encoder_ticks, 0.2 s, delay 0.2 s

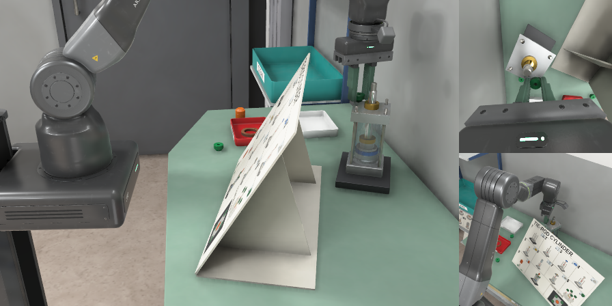R joints -10 46 63 0 71 -95, 665 44 178, 0 0 -100, -97 -26 0, 21. Torso joints 502. Base. Camera 373 -956 531, 1 90 -44, 100 -2 -2
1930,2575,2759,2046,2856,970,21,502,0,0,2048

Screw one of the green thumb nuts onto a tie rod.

1930,2576,2757,2046,2860,1600,0,502,0,0,2048
